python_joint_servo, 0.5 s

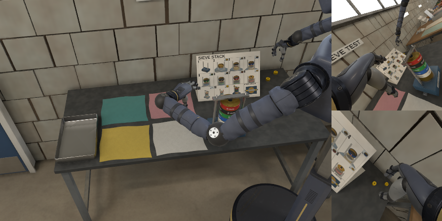R joints 71 82 -111 90 36 -28 78, 464 -558 245, 0 1 -100, 89 -45 -1, 52, tips 15 13 124, 24 80 125, 7 81 125, -10 40 66, -21 39 59. L joints 38 36 -29 63 117 -84 -89, 553 205 348, 2 -57 -82, -3 82 -57, 96, tips 15 12 123, 21 -106 124, 4 -106 125, -13 -107 122, -28 -104 102. Torso joints 931. Base. Camera -143 1088 1324, 51 -51 -69, -73 -69 -3
right.servo_j([1.234, 1.426, -1.945, 1.577, 0.630, -0.487, 1.362])
right.gripper.move(0.052)
right.move_thumb(0.015, 0.013, 0.124)
right.move_index(0.024, 0.080, 0.125)
right.move_middle(0.007, 0.081, 0.125)
right.move_ring(-0.010, 0.040, 0.066)
right.move_little(-0.021, 0.039, 0.059)
left.servo_j([0.660, 0.632, -0.506, 1.092, 2.042, -1.460, -1.556])
left.gripper.move(0.096)
left.move_thumb(0.015, 0.012, 0.123)
left.move_index(0.021, -0.106, 0.124)
left.move_middle(0.004, -0.106, 0.125)
left.move_ring(-0.013, -0.107, 0.122)
left.move_little(-0.028, -0.104, 0.102)
torso.move(0.931)
base.move(0.000, 0.000, 0.000)

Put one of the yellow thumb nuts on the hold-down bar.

right.servo_j([1.217, 1.228, -2.083, 1.197, 0.786, -0.250, 1.310])
right.move_little(-0.022, 0.039, 0.059)
left.servo_j([0.659, 0.631, -0.507, 1.088, 2.042, -1.461, -1.560])
torso.move(0.933)
